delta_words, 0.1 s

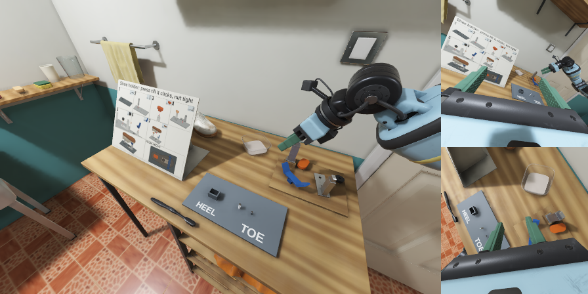R 194 276 356, -36 86 36, 72 1 70, 46. L -360 174 157, 58 7 81, 79 -26 -55, 110. Base. Camera 467, 0 64 77, 100 0 0

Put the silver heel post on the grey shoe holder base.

R right 41 down 11 away 28 tipaway 1 ccw 6 L right 0 B500500500
